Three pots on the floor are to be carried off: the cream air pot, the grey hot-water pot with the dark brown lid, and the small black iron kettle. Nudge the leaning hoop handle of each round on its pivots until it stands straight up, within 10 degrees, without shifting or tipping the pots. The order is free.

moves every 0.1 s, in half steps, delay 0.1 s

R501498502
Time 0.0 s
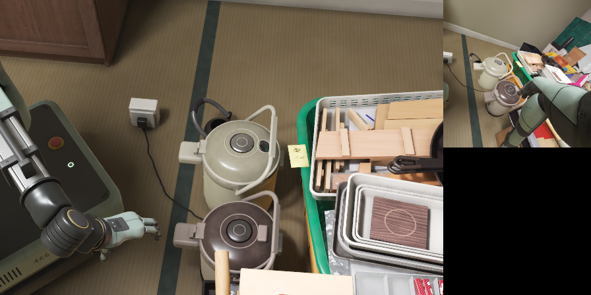C555 R450795396500600500581500558096t515488623i521606624m504606625r487607622e415743398

R511506507500502500500t500503501i500497501m500496500r500496500
R531514516499506503500t500507501i500493501m500493500r500493500
R559530529498512504500t500510501i500490501m500490500r500491500
R583542542499518506500t500506500i500495500m500495500r500495500
R603552551497524507500t500505500i500496500m500495500r500495500
R614558556498528508500t500505501m500498500r500496500
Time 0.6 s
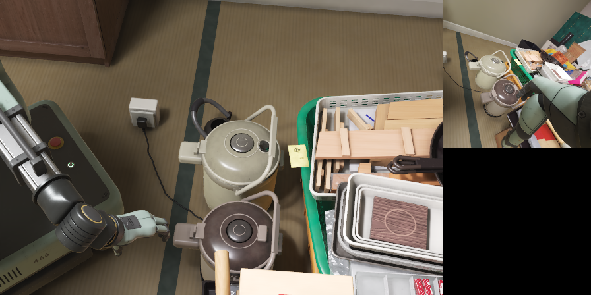C555 R460800401498600500585502552084t515498624i521596626m504597625r488597622e425747404

R620560559497530507500t500518501i500490501m500494500
R623562560497530507500t500501500i500501500m500499500
R623562560497530507500t500508500i500495500m500497500
R623564560497530507500t500492499i500503499m500501500
R624564561497530507500
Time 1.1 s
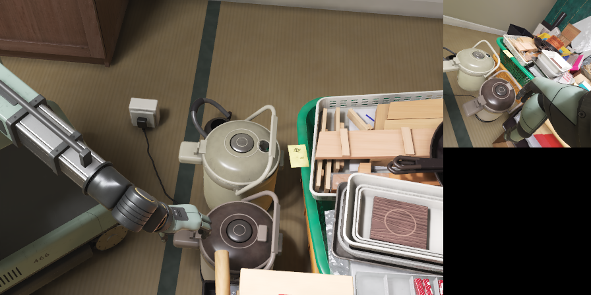C555 R484812413491600499594509534068t515508625i521590626m504592625r488594622e446757417

R624564561497530507500
R624564561498530508500
R623562560498530508500
R623562560497530507500t500499500
R622562558497530507500
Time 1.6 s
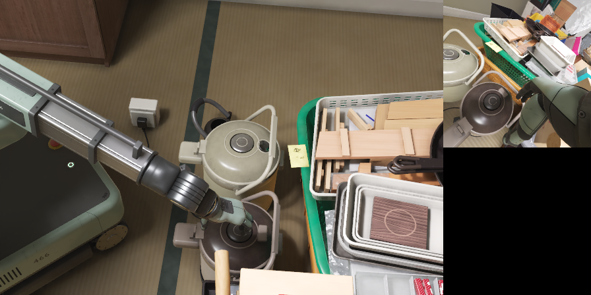C555 R508826425485599500598515513077t515501624i521593625m504593625r488594622e470767430

R617562558497530507500
R612560554497528507500
R597552548499524506500
R578540538498518504500
R549526526499512503500
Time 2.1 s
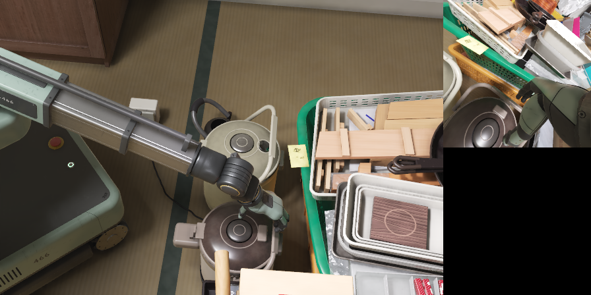C555 R531838436480598502598520493078t515500624i521593625m504593625r488594622e492777441

R526514514
hold
hold
hold
R501520502
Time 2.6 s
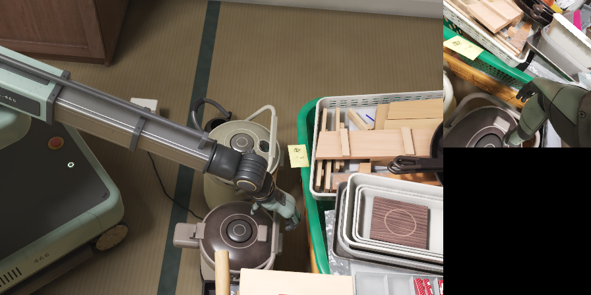C555 R535841438479598502597521490078t515500624i521593625m504593625r488594622e495779443

R499542503499500498500
R499570506
R496580505
R493578504
R488562503
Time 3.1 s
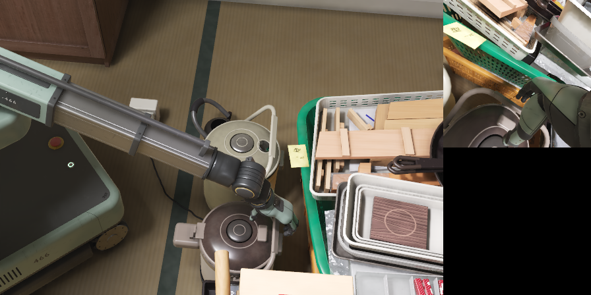C555 R535851439480598502597521489078t515500624i521593625m504593625r488594622e495787444

R476536503
R467510504
R461490506501500497500
R458476505500500496500
R454466506500500493500
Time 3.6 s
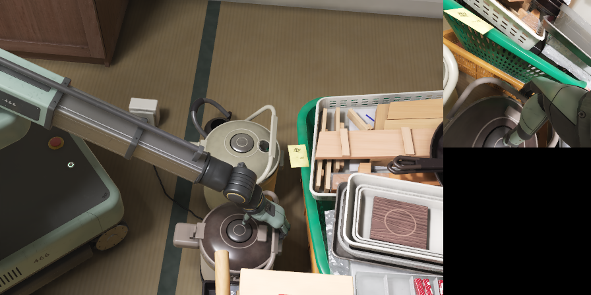C555 R530857440480598502597520490078t515500624i521593625m504593625r488594622e491793444

R449460506499500491500
R440460507498500489500
R433462507498500489500
R427466508499500487500i500498501
R427472508499500487500
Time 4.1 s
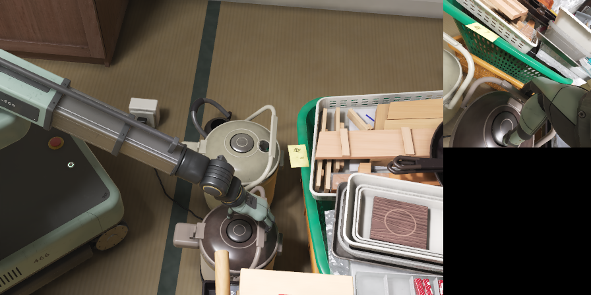C555 R519849441487599501599513489079t515500624i521594625m504593625r488594622e477787446

R430480509499500487500i500498501
R440488507i500498500
R458492505498500494500i500498500
Ri500498500
hold
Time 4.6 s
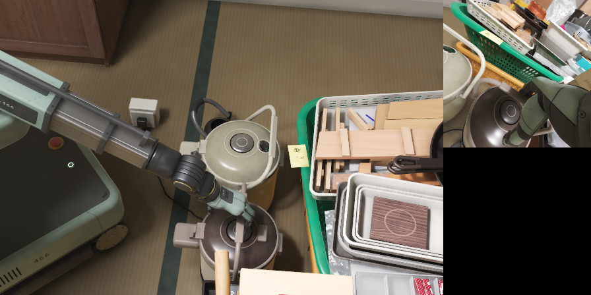C555 R507846442495600500599505489078t515500624i521593626m504593625r488594622e459784449

hold
R500500500
hold
R509494506i500499500
R523486518
R543472539501500502500
R559460564500500504500i500501500
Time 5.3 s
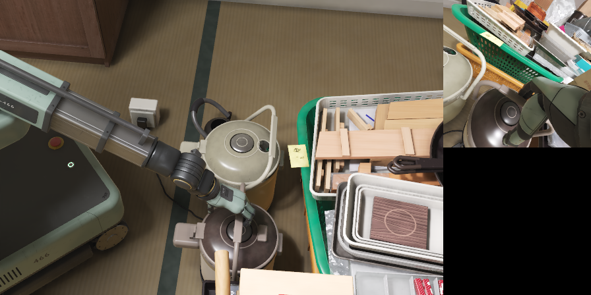C555 R508845444495600500599505489078t515500624i521592626m504593625r488594622e460784449

R564448587502500506500
R562442605501500509500
R556442618501500509500
R551448626501498509500
R552458631501498509500
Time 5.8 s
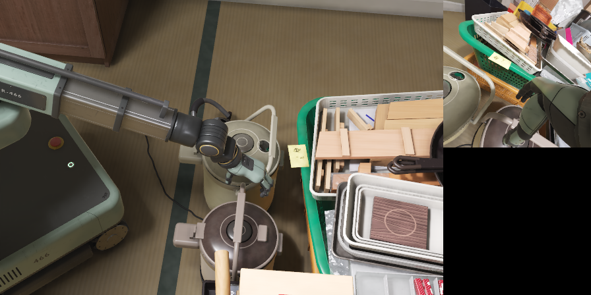C555 R521834465489599501599511489078t515500624i521593626m504593625r488594622e475773467

R553470632503500508500
R554482634503500508500
R555490636503500508500
R551498633501500509500
R545508628501500509500
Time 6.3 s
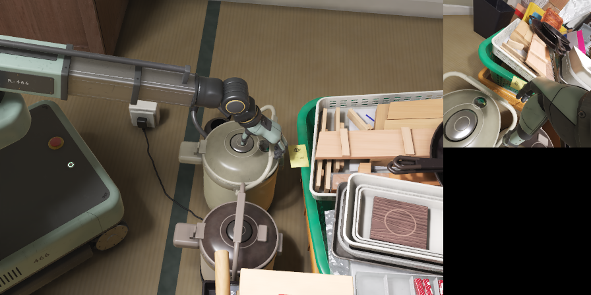C555 R531830490483599502598517490078t515500624i521593626m504593625r488594622e485770485

R537512611502500506500
R526512590
R517510560502500503500
R507506533
hold
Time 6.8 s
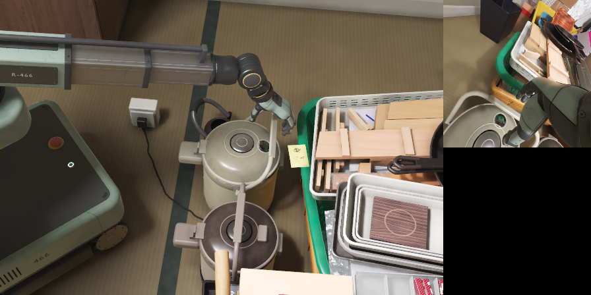C555 R537832510479598502597521490078t515500624i521593626m504593625r488594622e496771504

R500500504
hold
hold
R500520500
R501542497499500498500
R499568498
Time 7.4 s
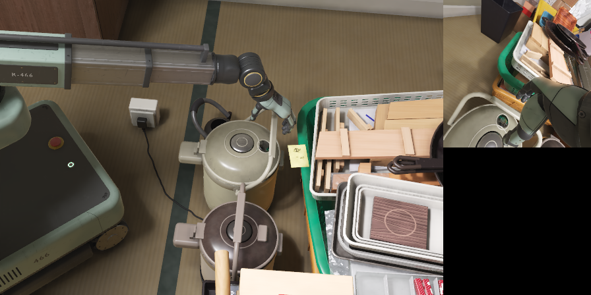C555 R537833510479598503597521490078t515500624i521593626m504593625r488594622e496772505

R499580498
R494578499
R490568499
R479546501
R472524504
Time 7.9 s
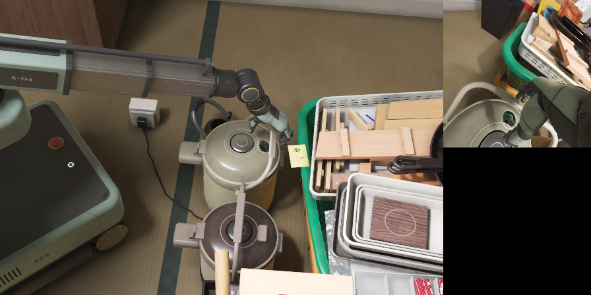C555 R535849510480598502597520490078t515500624i521593626m504593625r488594622e495786505

R464502504
R460486504501500497500
R457474506500500496500
R452468507499500491500
R445466506498500489500
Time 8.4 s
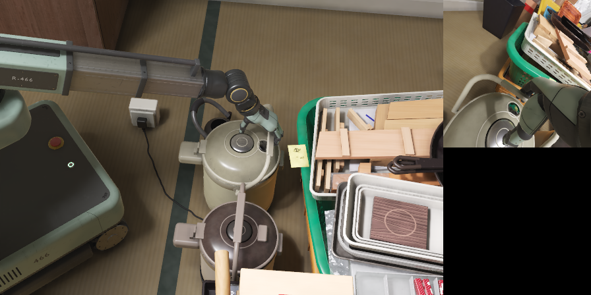C555 R528848511481598502598519490079t515500624i521594625m504593625r488594622e488785505

R438466506499500487500
R432468508499500487500
R429474507499500487500i500498500
R433480507499500487500
R442486506500500488500
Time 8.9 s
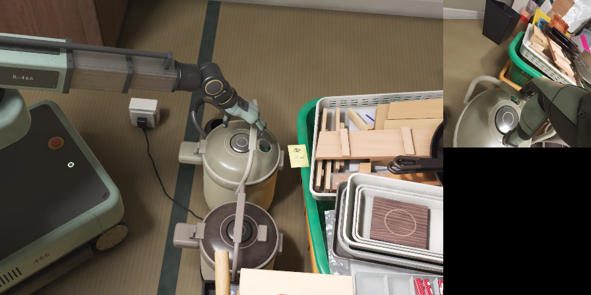C555 R514842512491600501599509489078t515500624i521593625m504593625r488594622e468780506

R460492504
hold
hold
hold
hold
R516490511
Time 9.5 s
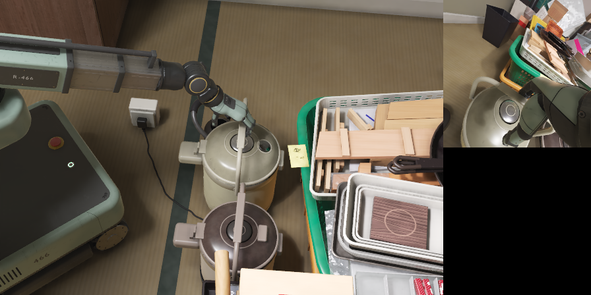C555 R510841513494600501599506489078t515500624i521593625m504593625r488594622e461780507

R535478525
R552458548
R555442569i500501500
R536430591
R511428607
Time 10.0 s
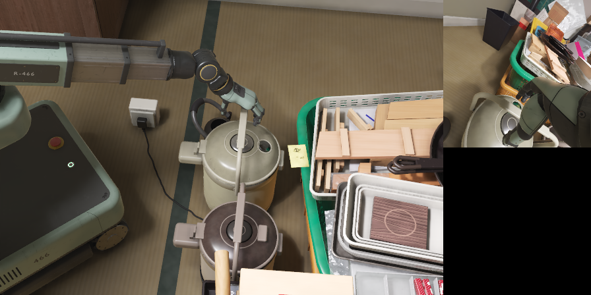C555 R517834521494600501599506489078t515500624i521593625m504593625r488594622e468776512

R476438615500504500500
R449454618501508502500
R425474614502512503500
R411492611500516504500
R403506604500516504500
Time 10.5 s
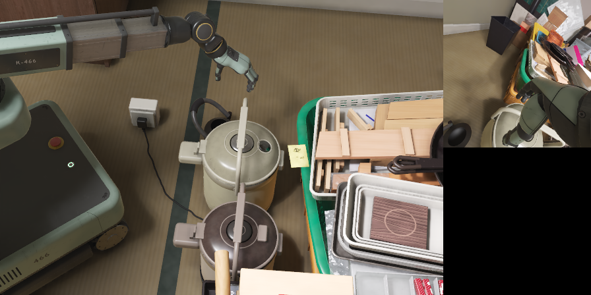C555 R508824546493600502598507484078t515500624i521593625m504593625r488594622e461766535

R398516600502516506500
R395524595502516506500
R393528593502516506500
R394532591502516506500
R394534591503516505500
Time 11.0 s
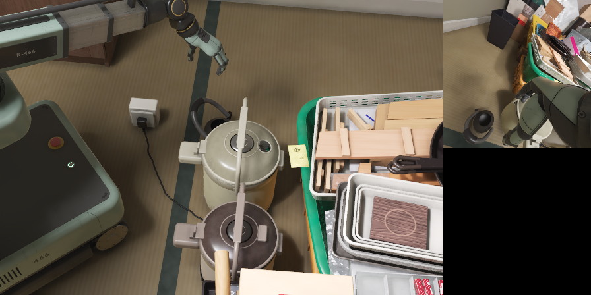C555 R486828566490599503596510472078t515500624i521593625m504593625r488594622e444769554

R393536589503516505500
R393538589502516506500
R394538586502516506500
R394540586502516506500
R396538582502516506500
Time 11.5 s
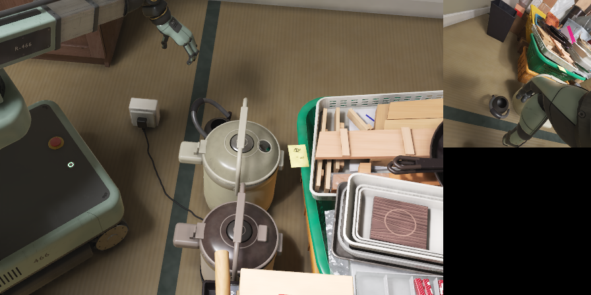C555 R464836584488599505591513462078t515500624i521593625m504593625r488594622e428775570

R402536581502514506500
R415530568502512506500
R434524553502510503500
R459514533
R480506517501504502500
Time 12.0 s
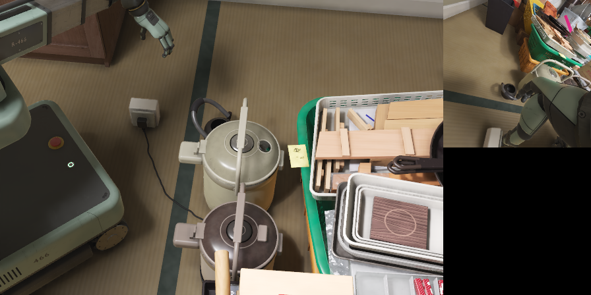C555 R448842596486599507588516454078t515500624i521593625m504593625r488594622e417779581

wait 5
R502498499
hold
hold
R502500499
R500508500e500510500
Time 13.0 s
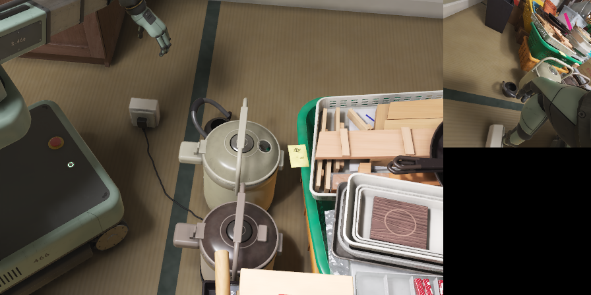C555 R447843598485599508587517453078t515500624i521593625m504593625r488594622e416780583

R500522500
R500536500e500536500
R500548500e500548500
R502558499e500558500
R502560499e502560499
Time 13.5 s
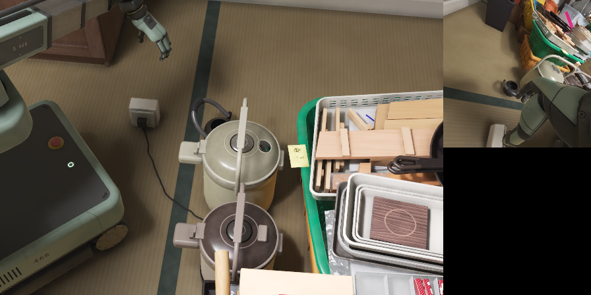C555 R447849598485599508587517453078t515500624i521593625m504593625r488594622e416785583

R500552500e501552502
R500552500e500554500
R500556500e500558500
R500560500e500560500
R500552500e501552502
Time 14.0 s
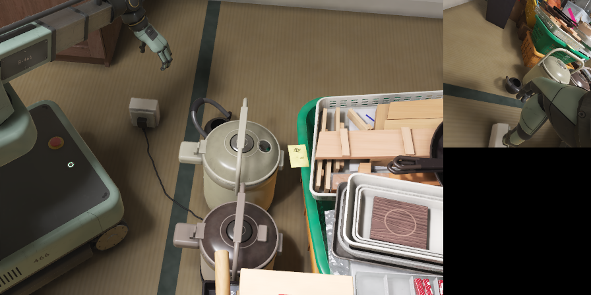C555 R447861598485599508587517453078t515500624i521593625m504593625r488594622e416796583

R500550500e500552500
R500552500e500554500
R500558500e501558502
R502560499e502562499
R502560499e502562499
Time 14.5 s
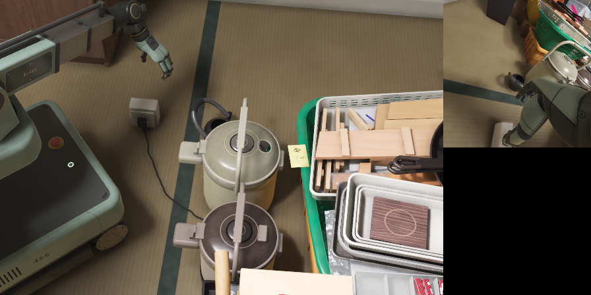C555 R447873598485599508587517453078t515500624i521593625m504593625r488594622e416810584

R502558499e502560499
R500558500e501558502
R500558500e500560500
R500556500e500558500
R500548500e500550500
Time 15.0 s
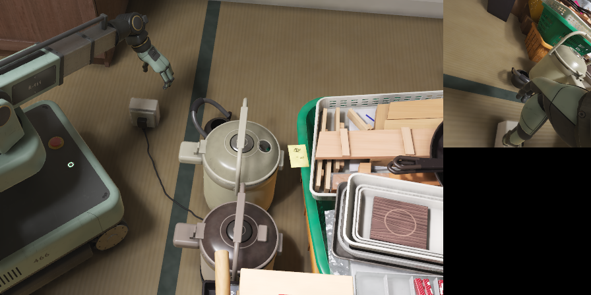C555 R447885598485599508587517453078t515500624i521593625m504593625r488594622e416820583

R500536500e500538500
R500522500
hold
hold
hold
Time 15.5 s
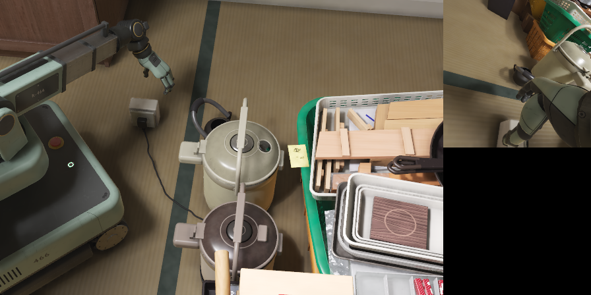C555 R447890598485599508587517453078t515500624i521593625m504593625r488594622e416828583

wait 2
Rt509505501i500505499m500502500
Rt537526498i501515496m500511500r500506500
Rt555552484i504535484m500530497r499517498
Rt545572465i505542475m500547485r497535488
Rt507576454i504527482m500540482r496540479
